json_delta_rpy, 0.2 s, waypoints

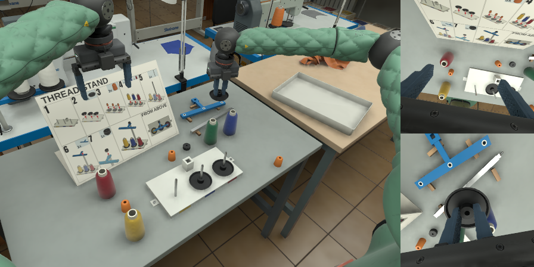R 825 -333 157, 0 0 -100, -34 -94 0, 22. L 795 111 329, 0 0 -100, 0 -100 0, 110. Base. Camera 164 304 745, 57 -48 -67, -59 -80 8

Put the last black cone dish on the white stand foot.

{"right": {"position": {"x": -30.8, "y": 44.9, "z": 11.2}, "rotation": {"roll": 0.2, "pitch": 0.2, "yaw": 0.1}, "grip": 0.15}, "left": {"position": {"x": 0.0, "y": -0.3, "z": -0.5}, "rotation": {"roll": 0.0, "pitch": -0.1, "yaw": 0.0}}}
